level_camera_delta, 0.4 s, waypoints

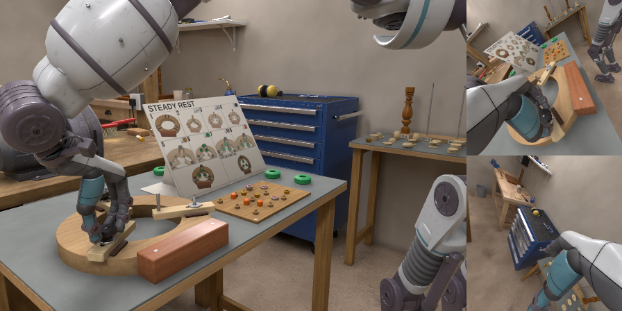R 532 -200 1516, 0 100 0, -5 0 100, 119, tips 21 -14 152, 30 130 154, 6 130 155. L -238 291 624, -2 100 1, -33 1 -94, 30, tips 21 -32 153, 34 -83 155, 9 -83 154. Base. Camera 373, 0 24 97, 100 0 0

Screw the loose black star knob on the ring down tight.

R501500500 L501500500498596499485t502478494i498511497m500509497 B500500500
